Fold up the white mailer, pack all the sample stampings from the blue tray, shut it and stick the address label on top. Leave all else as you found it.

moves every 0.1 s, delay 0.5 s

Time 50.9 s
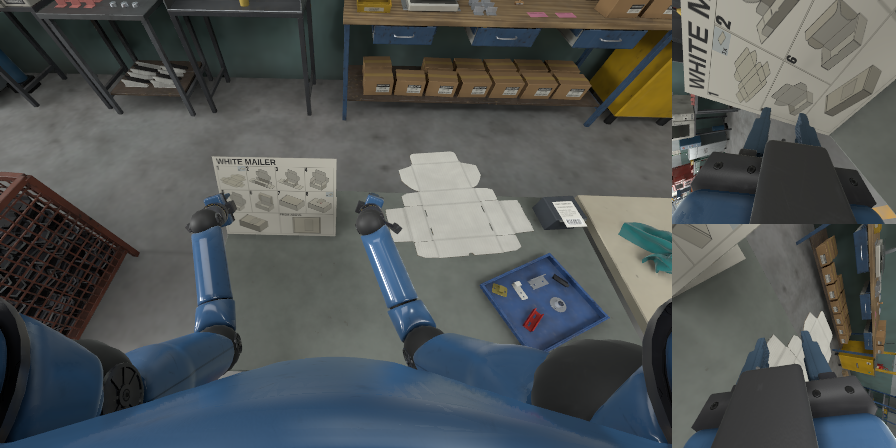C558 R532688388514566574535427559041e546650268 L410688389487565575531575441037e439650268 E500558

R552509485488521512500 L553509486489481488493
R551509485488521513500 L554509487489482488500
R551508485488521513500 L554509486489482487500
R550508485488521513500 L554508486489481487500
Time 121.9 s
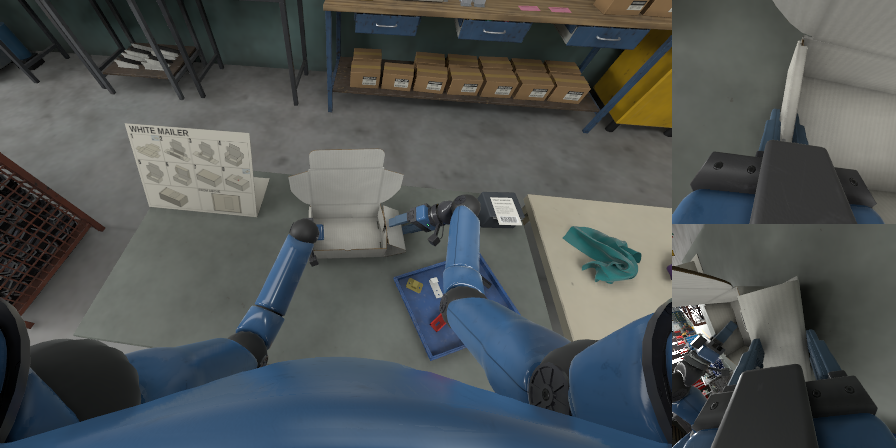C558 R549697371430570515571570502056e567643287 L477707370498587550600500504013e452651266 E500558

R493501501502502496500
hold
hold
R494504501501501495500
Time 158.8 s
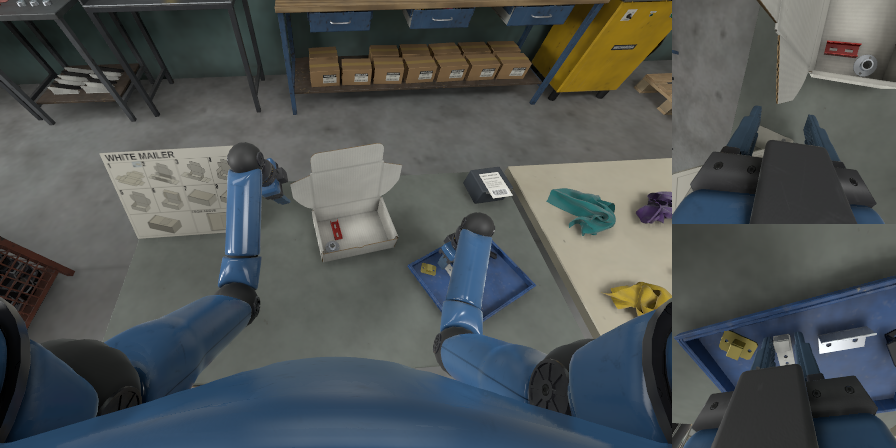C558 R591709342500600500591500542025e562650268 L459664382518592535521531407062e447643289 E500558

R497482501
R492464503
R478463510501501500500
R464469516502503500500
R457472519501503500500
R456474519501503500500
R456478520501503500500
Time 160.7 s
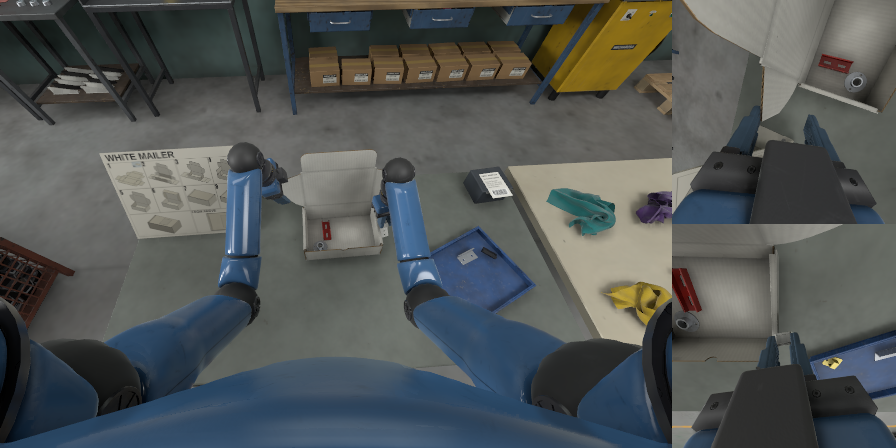C558 R538684365501600500596499529020e547642289 L459664382518592535522531407062e447643288 E500558

R493500504
hold
hold
R501500499
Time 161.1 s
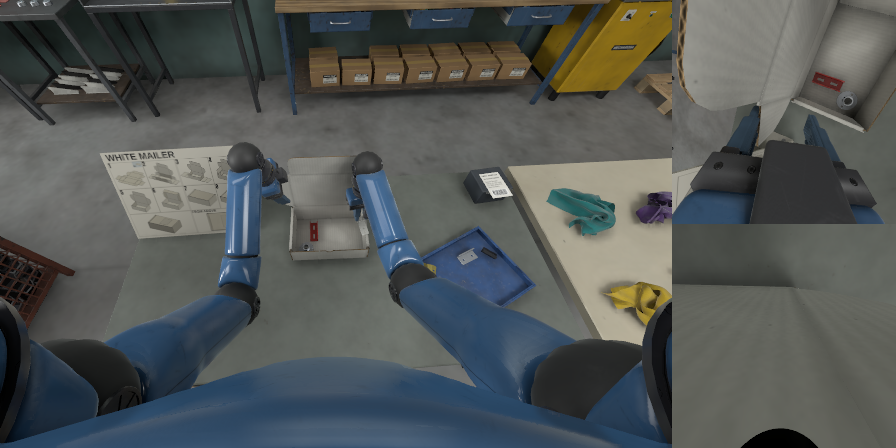C558 R517687375501600499597500524020e539635299 L459664382518592535522531408063e447643289 E500558

hold
R501500499
hold
hold
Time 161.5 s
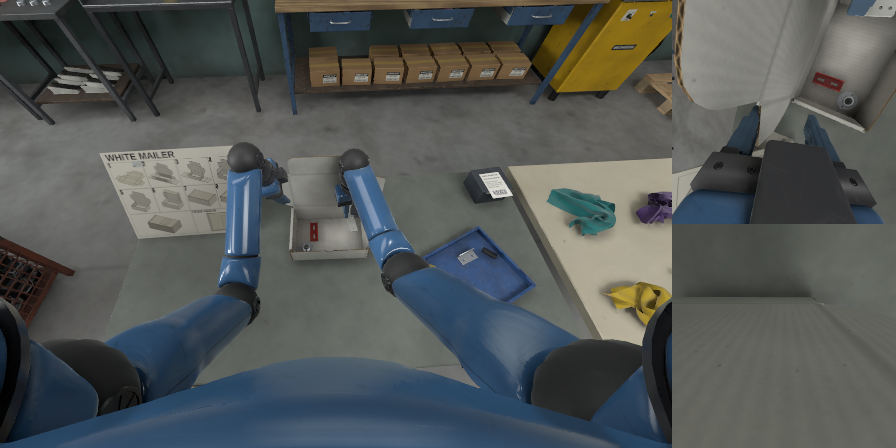C558 R511688377500600499597500523019e536632301 L459664382518592535521531408063e447643288 E500558

hold
R500514497500508500500
R499527494500515500500
R499531494500513500500
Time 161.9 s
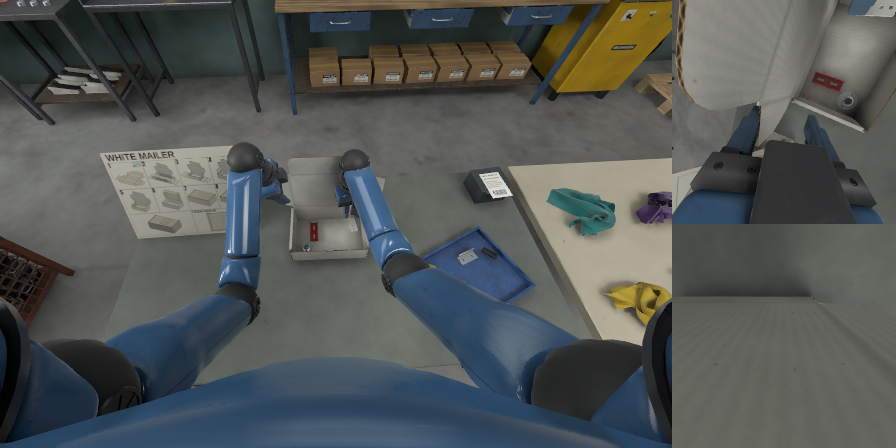C558 R511688377500600500597500523019e536633301 L459664382518592535521531408063e447643289 E500558

R500528497501507500500
R500527499501503500500
R500525499
R500518500
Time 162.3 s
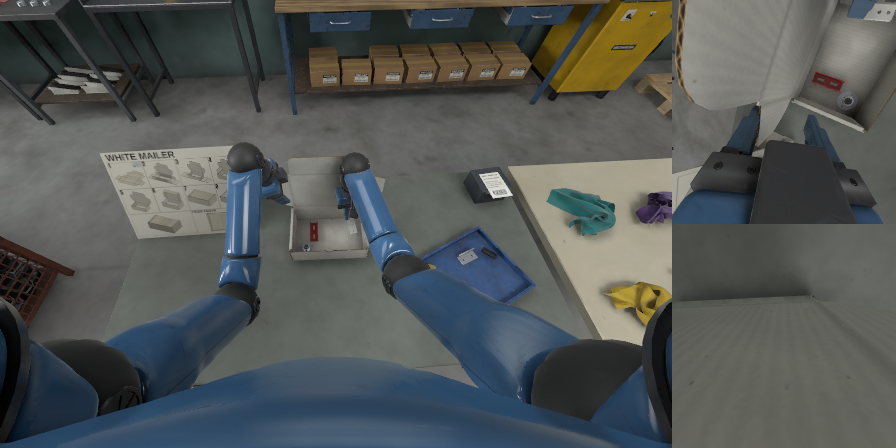C558 R511692376500600499599500515019e536633301 L459664382518592535522531408063e447643289 E500558

R500512500500500500515
R500513499500500500510
R500514499
hold
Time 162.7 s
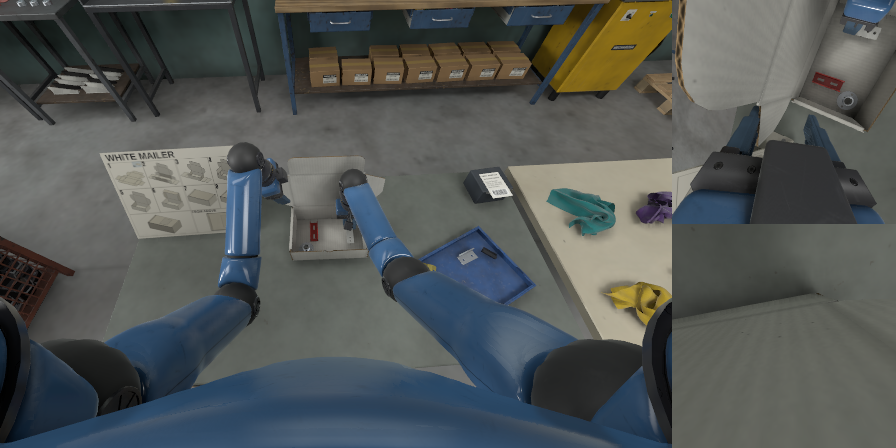C558 R511705375500600500600500505019e536634300 L459664382518592535521531408063e447643289 E500558

hold
hold
hold
hold
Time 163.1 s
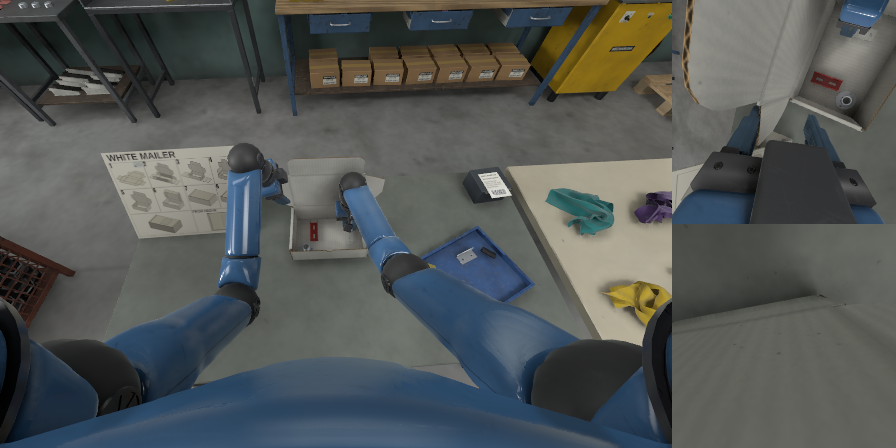C558 R511707376500600501600500505020e535633303 L459664383518592535521532408063e447643290 E500558

hold
hold
hold
hold
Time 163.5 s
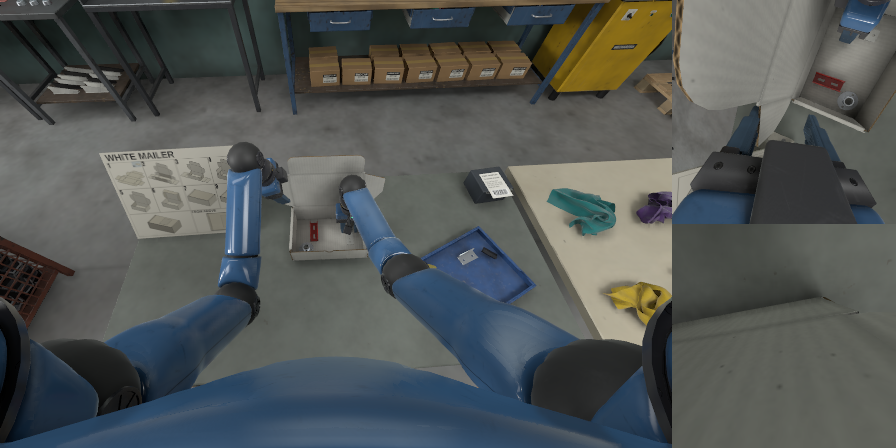C558 R511710375500600500600500505035e535633301 L459664382518592535521531408063e447643289 E500558

hold
hold
hold
R500499501
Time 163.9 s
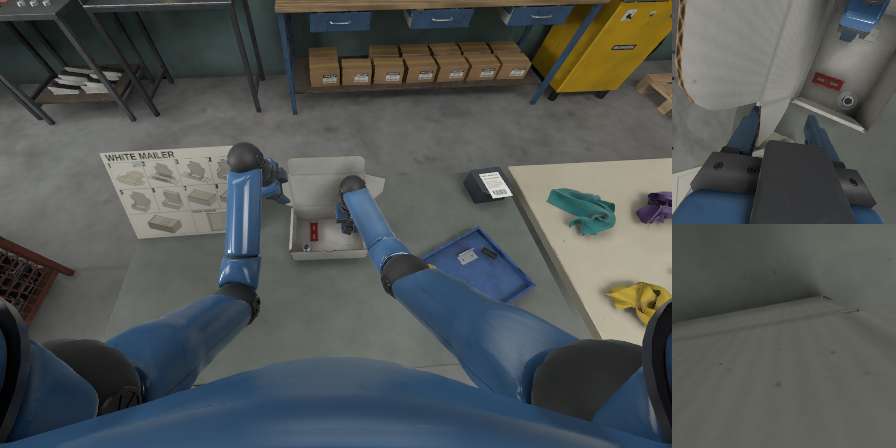C558 R511710375500600500600500505030e535633301 L459664382518592535521531407063e447643289 E500558

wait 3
R499477500
R500454500
R502446499
R507451497
R524468494499497500500
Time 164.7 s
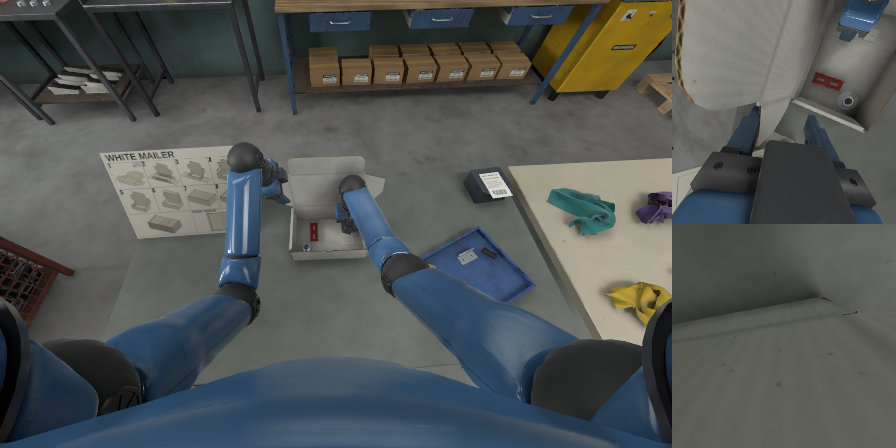C558 R511709375500600500600500505030e535633301 L459664382518592535521531407063e447643289 E500558

R543485490499494500500
R553493487499494500500
R554494487500494499521
R553498486500493499500
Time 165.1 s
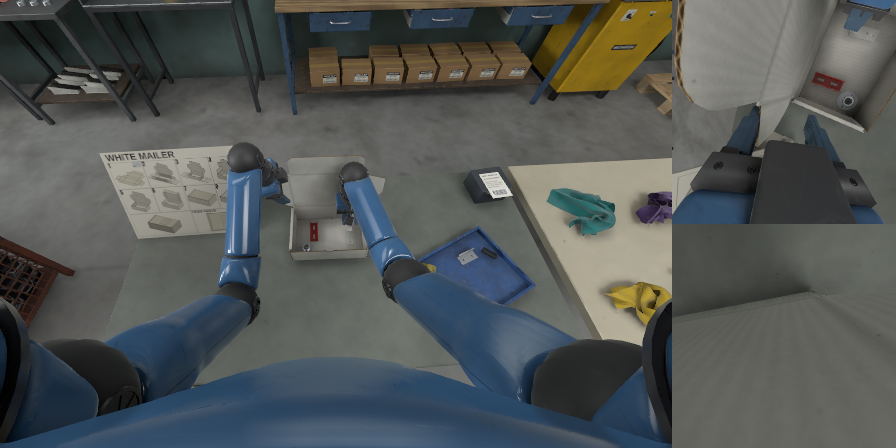C558 R511694375500600501600500505030e536635299 L459664382518592535521531407063e447643289 E500558

R553502486500493500540
R553504487500494500540
R553505488499494499540
R551507488499494499500
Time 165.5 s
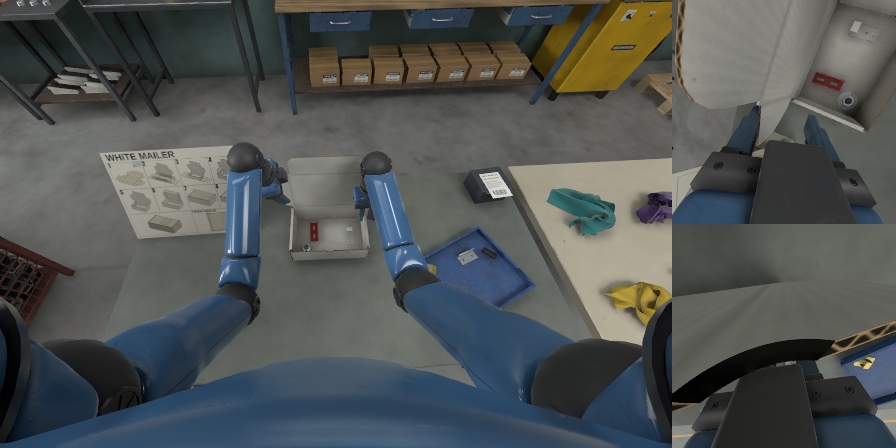C558 R524685372499600500599501511030e544639294 L459664382518592535521531407063e447643289 E500558

R548508488500494499500
R546509488500494499500
R545508489500495500500
R545508489500495500500
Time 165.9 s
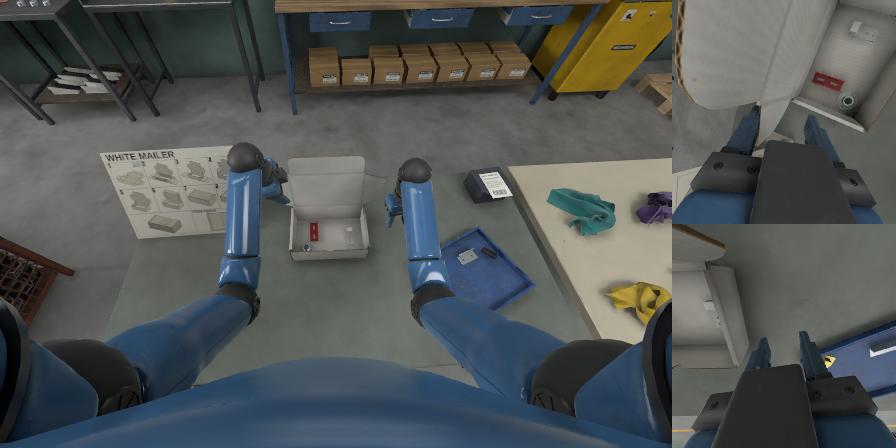C558 R548684366499600501598501520043e553643287 L459664382518592535522531408063e447643289 E500558

R545509489500494499500
R546509489500494499500
R546508489500495500500
R545508489500495500500
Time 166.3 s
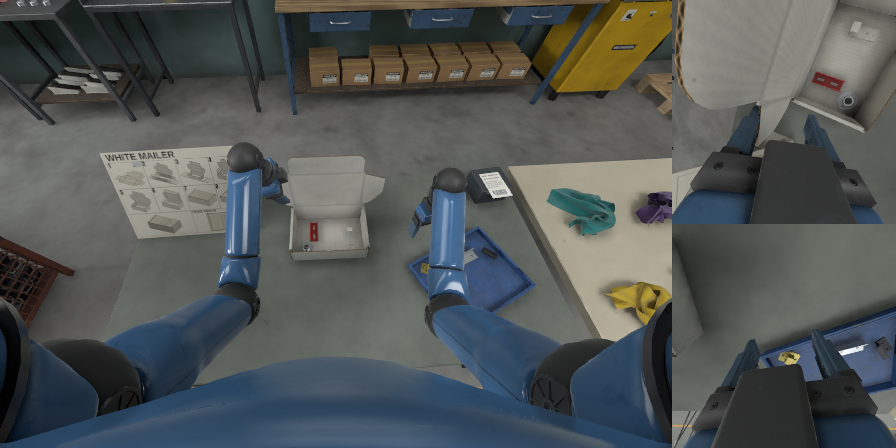C558 R572688360500600500595500531076e560645283 L459664382518592535522531408063e447643289 E500558

R542508490500495499500
R526505493500497499500
hold
R500499500
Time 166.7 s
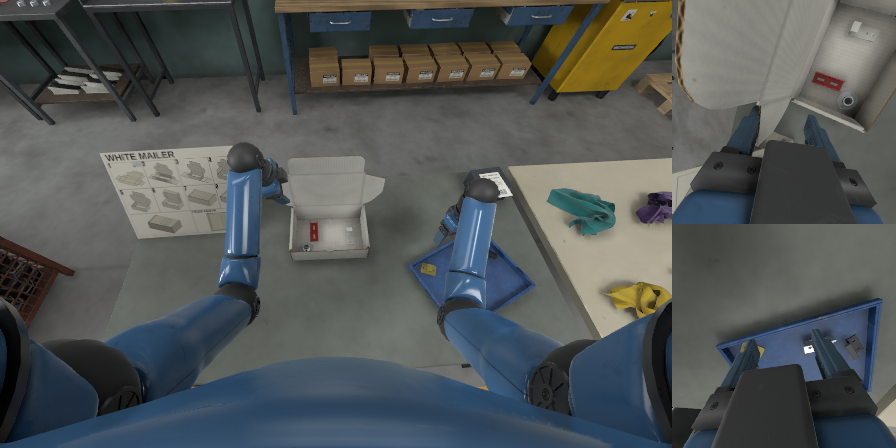C558 R592692356500600500592500539076e566645281 L459664382518592535522531408063e447643289 E500558

hold
R500503500 L499500502
R500519498 L495500511499503500500
R500534497 L490500520499507500500
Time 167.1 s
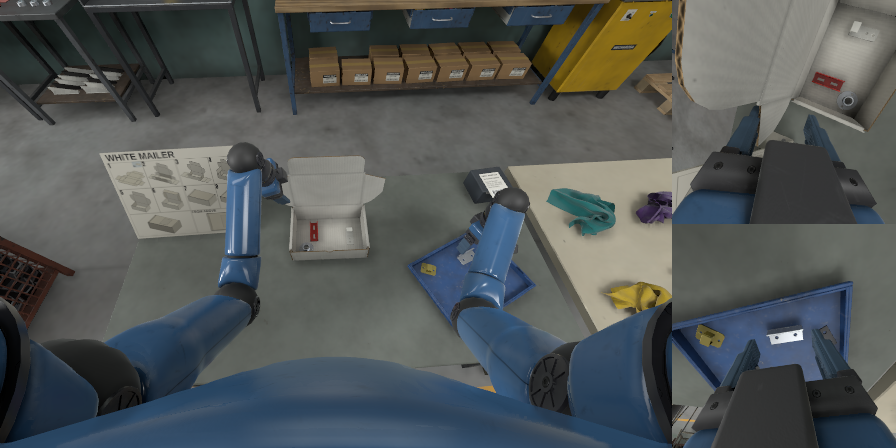C558 R609695352499600500589501545076e572644281 L459664382518592535522531408063e446643289 E500558

R500531498 L479500517499508499500
R500519500 L468500508499508499500
R500508500 L463500503500508500500
L465499501500507500500
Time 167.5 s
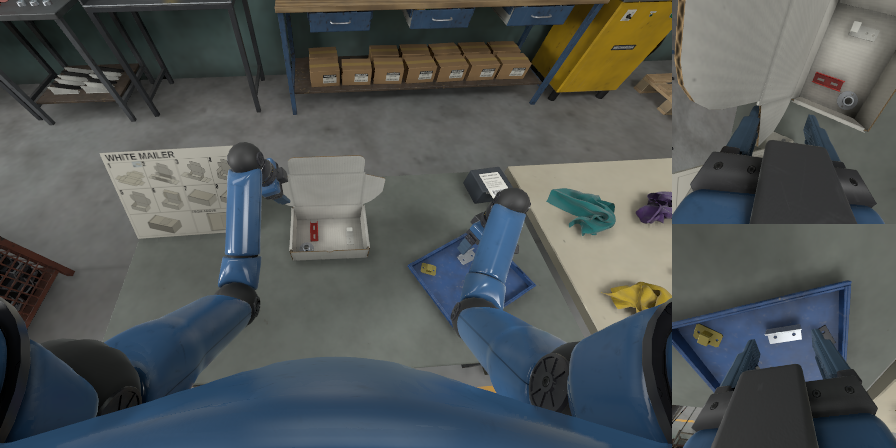C558 R609696352500600500589500545076e572644281 L459664383518592535521531407063e447643289 E500558

L479499500500504500500
L493499500
hold
hold
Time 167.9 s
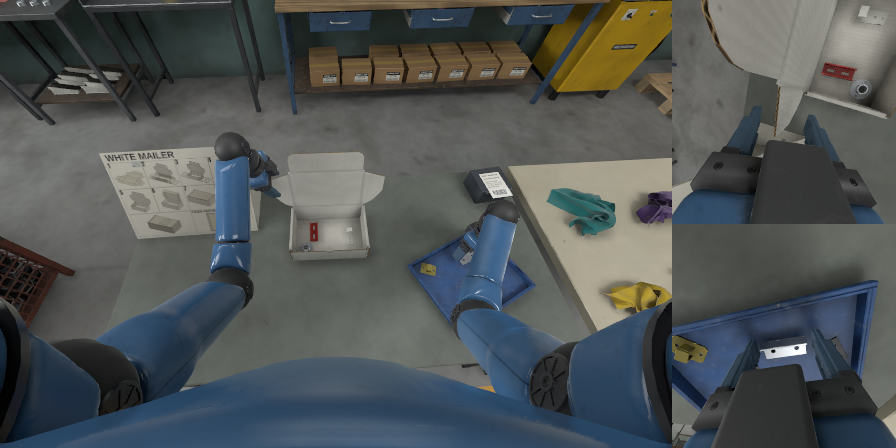C558 R609707351500600500589500545076e571645280 L452664388522592532513529405062e442638296 E500558

hold
L500500500
R499500500500500500460
R500501500500500500460
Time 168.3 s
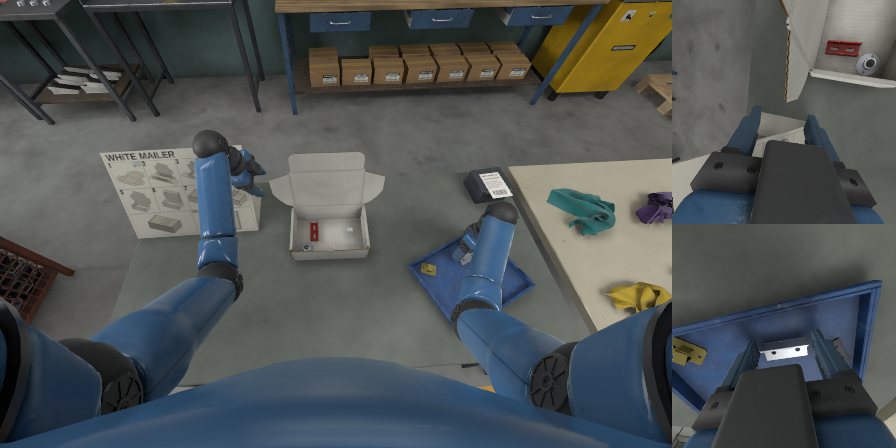C558 R610708351500600500589500545076e572645281 L441664389525592530505529405062e438637298 E500558

R500501500500500500460
R500501500500500500460
R500501500500500500460
R500501500500500500490
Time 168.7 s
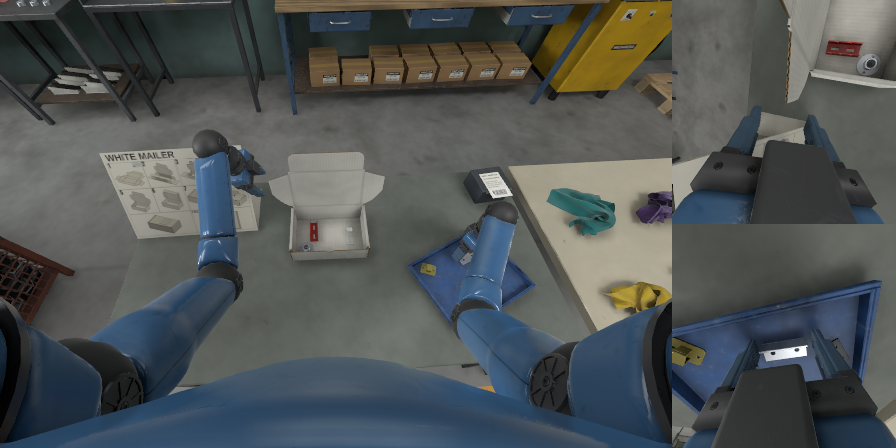C558 R609708351500600500589500545076e572645280 L441664389525592530505529405062e438637298 E500558

R500501500500500500490
R500501500500500500490
hold
hold
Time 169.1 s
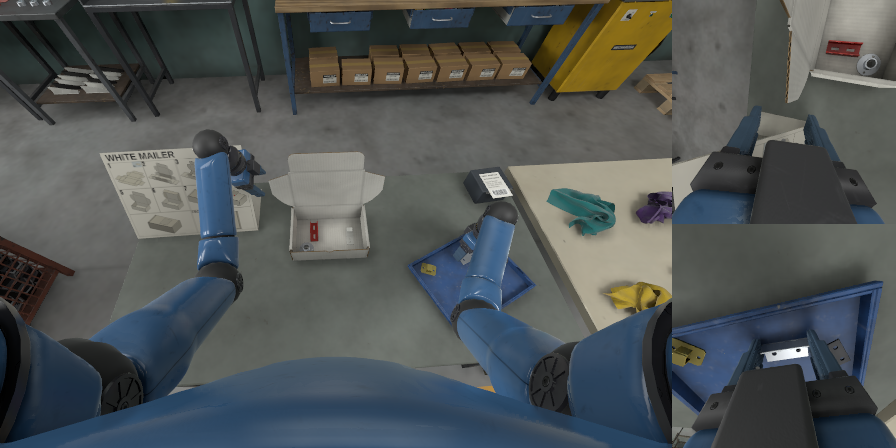C558 R609709351500600500589500545064e572645281 L441664389525592530505529405062e438637298 E500558

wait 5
R497483500500499500500
R491467501500497500500
R474470504500493500500
R456481507500489500500
R448486508500487500500
R447487509500487500500
R448488509500487501500
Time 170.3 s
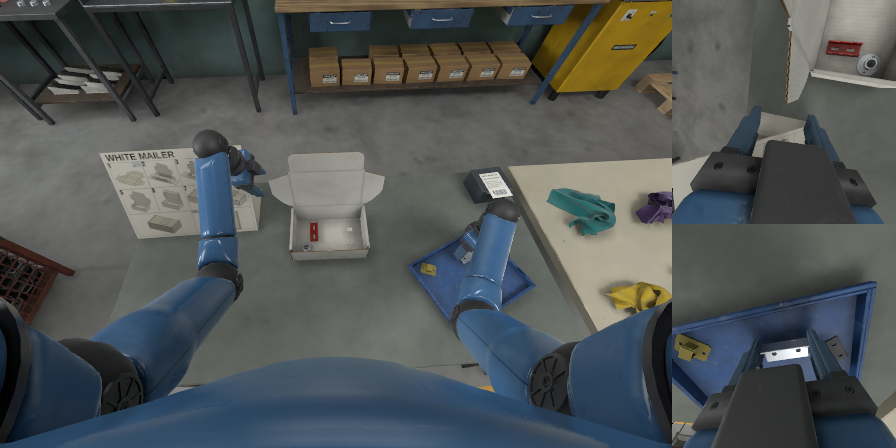C558 R609706351500600500589500545064e571645280 L441664389525592530505529405062e438637298 E500558

R448488508500487501500
R448488508500487501500
R447487508500487500500
R447487508500487500500
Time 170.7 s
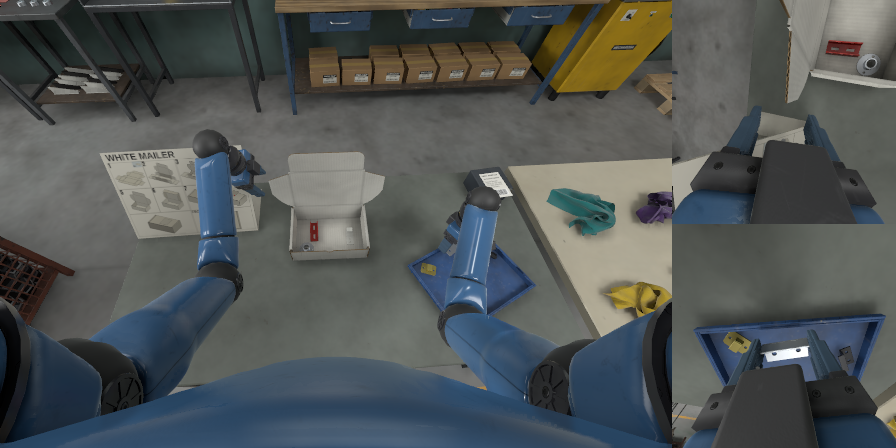C558 R590695354501600500580499560064e565647279 L441664389525592530505529405062e438637298 E500558

R448488509500487501500
R448488509500487501500
R448489509500486500500
R448493508500484500500
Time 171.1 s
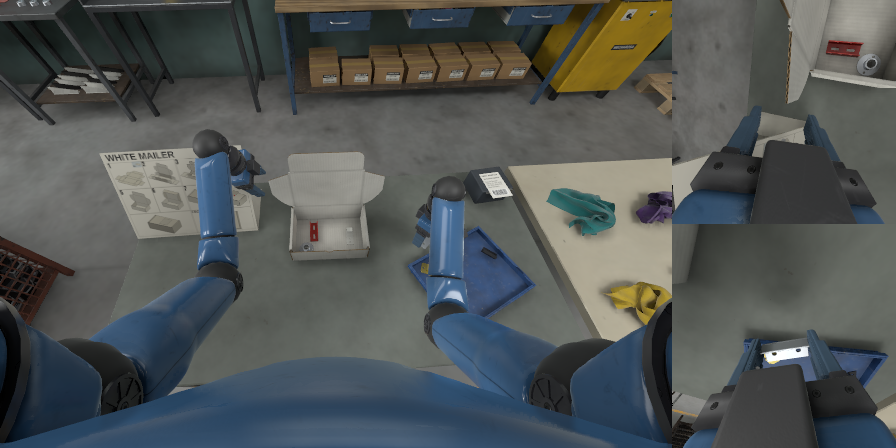C558 R569691357500600500569500573064e558647279 L441664389525592530505529405062e438637298 E500558

R447496508500482501500
R447497508500482501500
R448498508500482501500
R453501508500485500500
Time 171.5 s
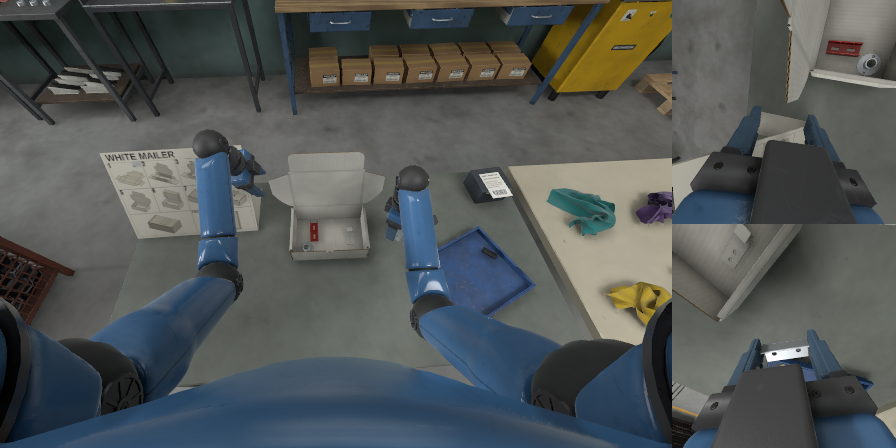C558 R543685361500600500550500586064e551645283 L441664389525592530505529405062e438637298 E500558

R458504507501488500500
R462506506501489501500
R463506506500489501500
R462505506500489500500
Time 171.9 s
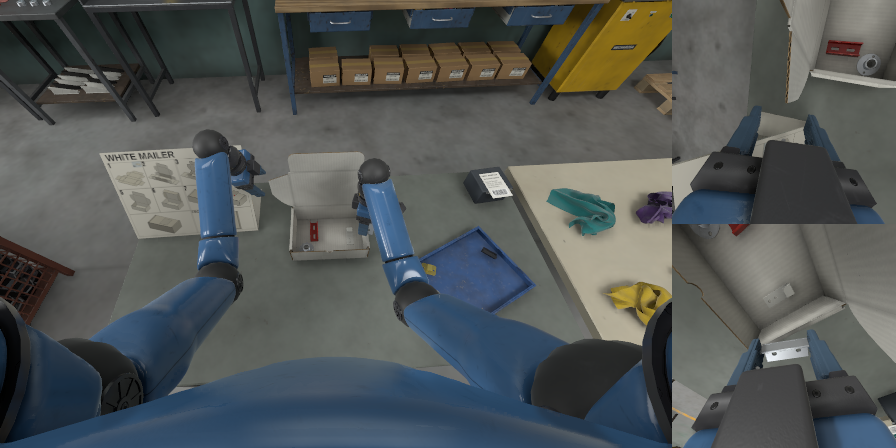C558 R520683365500600500526500597064e542642289 L441664389525592530505529405062e438637298 E500558

R464505506500491500500
R478503503500494501500
R493500501501498501500
hold
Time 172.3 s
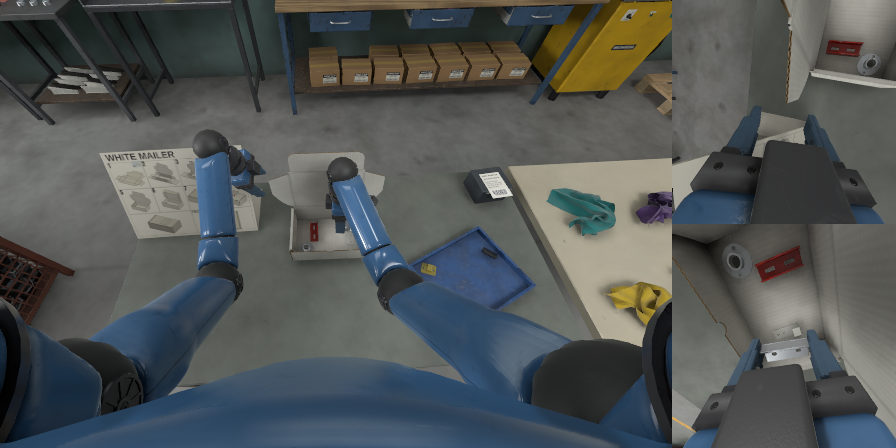C558 R501686368500600500506500600064e534637294 L441664389525592530505529405062e438637298 E500558

hold
hold
R500521500
R500542500
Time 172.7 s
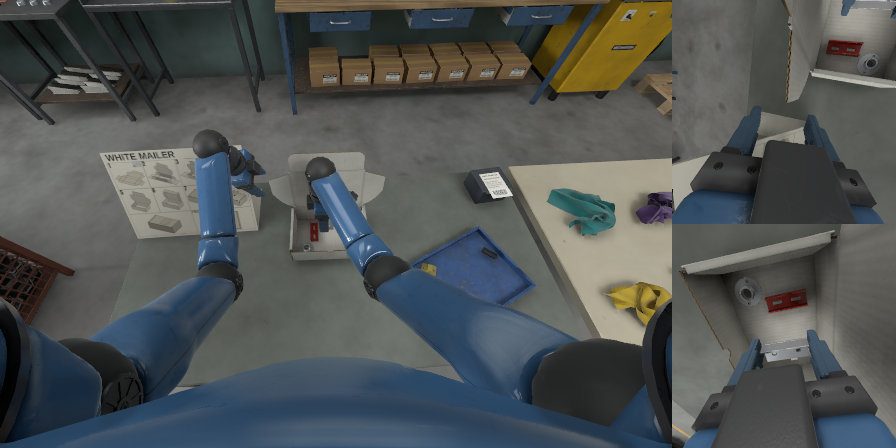C558 R489688370500600500495500600064e526631299 L441664389525592530505529405062e438637297 E500558

R501545499
R501537500
R500525499
R500513499500500500514
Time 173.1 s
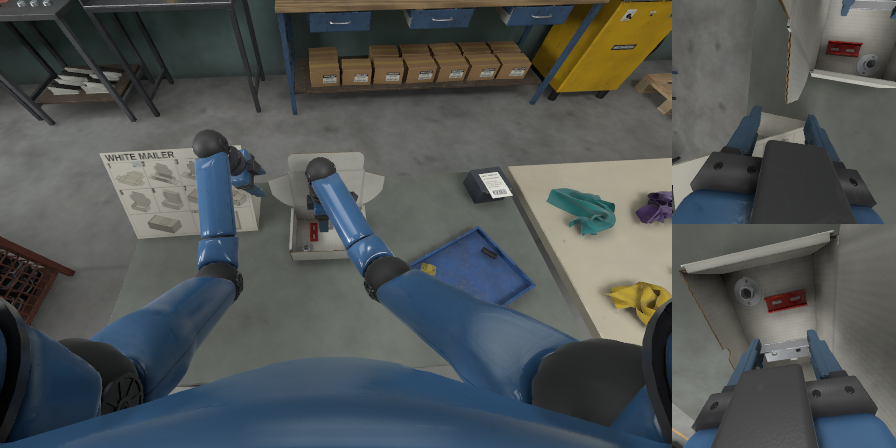C558 R489689370500600501495499600064e526631299 L441664389525592530505529405062e437637298 E500558

R500505500500500500510
R500502500
hold
hold
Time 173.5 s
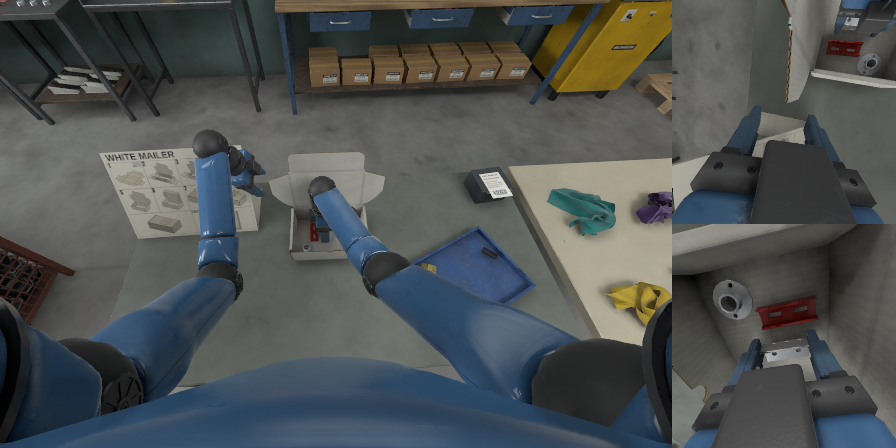C558 R490707370500600500495500600064e525630300 L441664389525592530505529405062e438637297 E500558

hold
hold
hold
hold
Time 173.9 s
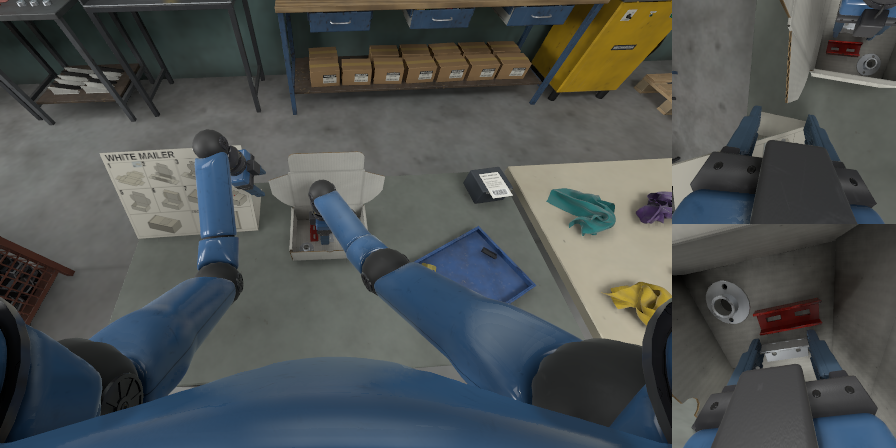C558 R490709370500600500495500600069e525628302 L441664389525592530505529405062e438637298 E500558

R500500500
hold
hold
hold
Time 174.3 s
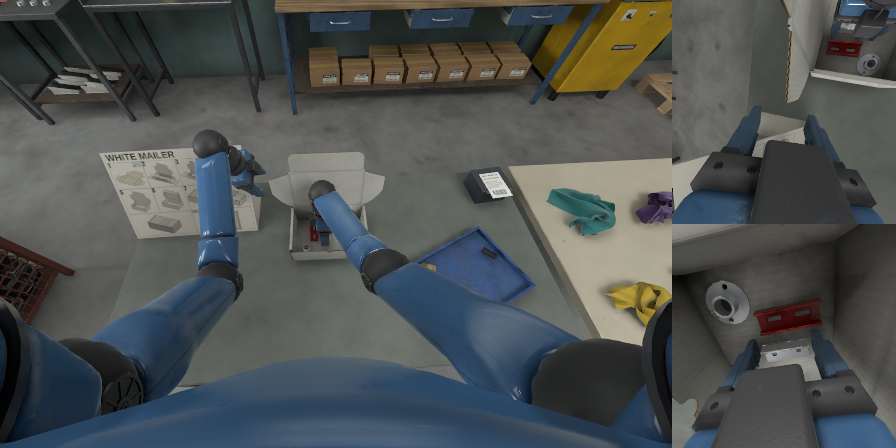C558 R489709370500600500495500600074e525628302 L441664389525592530505529405062e438637298 E500558

R500476500
R501453500
R502446499
R507452498500501500500
R525468496500504500500
R544485493499506500500
R554492492499507500500
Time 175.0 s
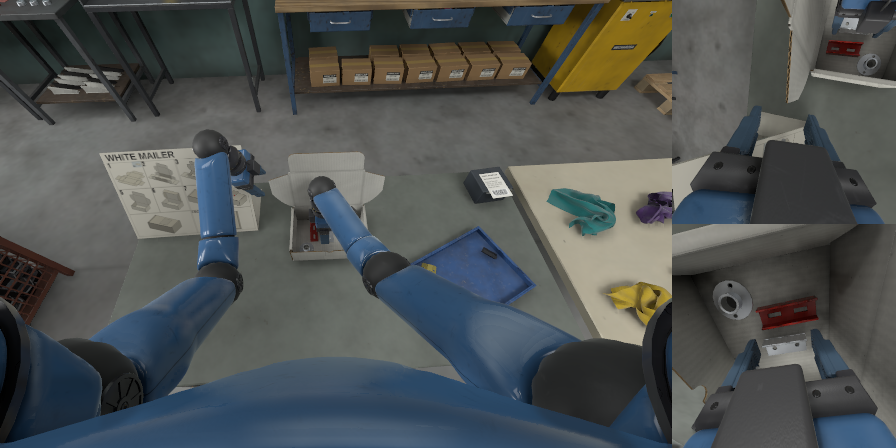C558 R490706370500600500495500600074e525630300 L441664389525592530505529405062e438637297 E500558

R555494493500508500474
R555499492500508499500
R554503492499508499460
R554505492499508499460
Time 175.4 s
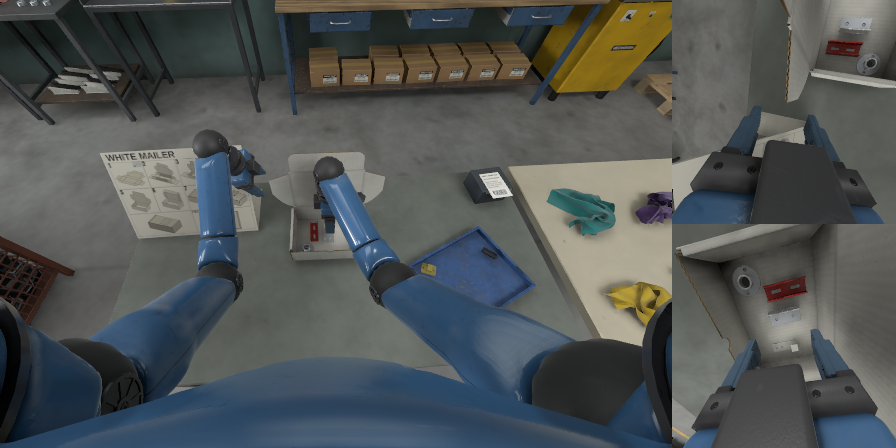C558 R497685369500600501499499600074e529634297 L441664389525592530505529405062e438637298 E500558

R553505492500507500460
R552505492500507500460
R552505492500507499473
R551505492500507499500
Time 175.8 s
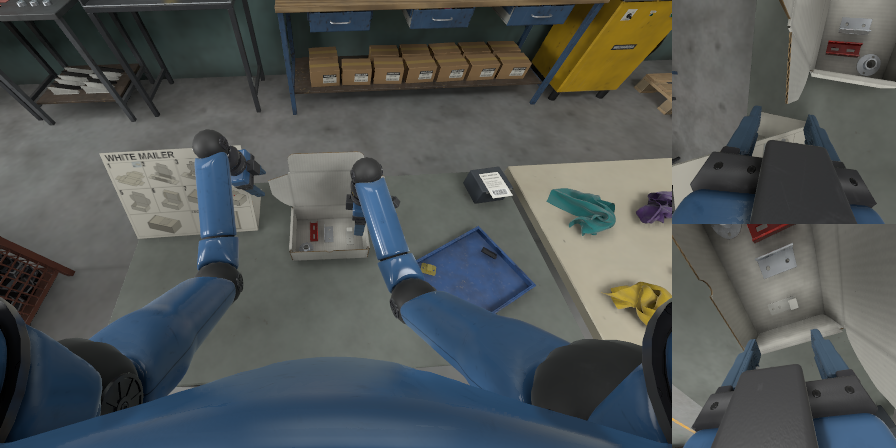C558 R521684365500600500510500599074e540641290 L441664389525592530505529405062e437637298 E500558

R551504493500507500500
R551504492500508500500
R550505492500508499500
R550505493500507499500
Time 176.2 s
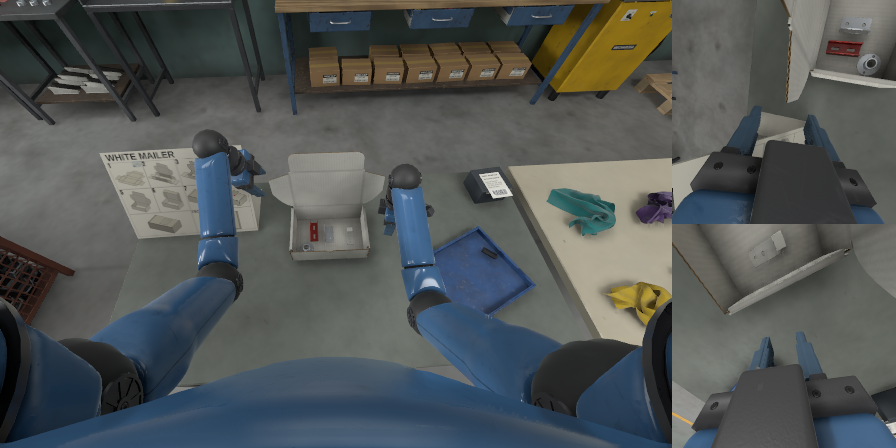C558 R544686362499600500522500598034e550645285 L441664389525592530505529405062e438637298 E500558

R551504493500507499500
R551504493500507499500
R550504493500507500500
R550505492500507500500
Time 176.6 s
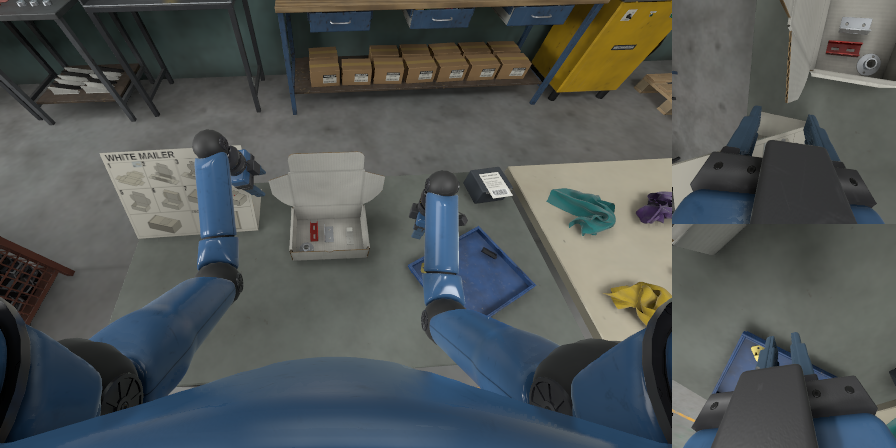C558 R567688359499600500533500594022e557646281 L441664389525592530505529405062e438637298 E500558

R551505492500507499500
R551504493500507499500
R550504493500507499500
R550504492500507499500
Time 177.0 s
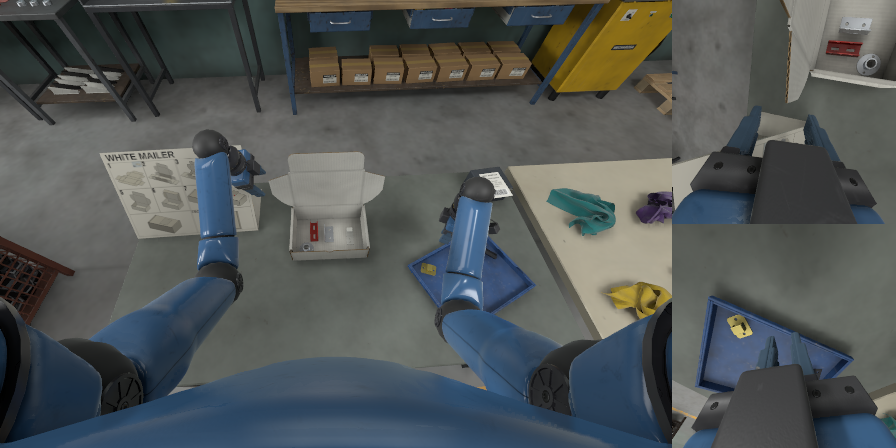C558 R589691356500600500543500590022e564646281 L441664389525592530505529405062e438637298 E500558

R547504493500507500500
R529502496500505500500
hold
R500499499
